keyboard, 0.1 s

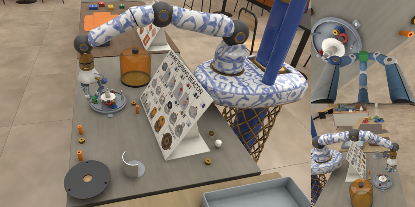R -265 631 872, 1 100 -1, -88 0 -47, 13, tips 0 -18 146, 16 10 146, -6 3 140. Base. Camera 722, 2 60 80, 100 -4 0

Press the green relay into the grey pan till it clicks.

> a3 r5 w10 q7 x13
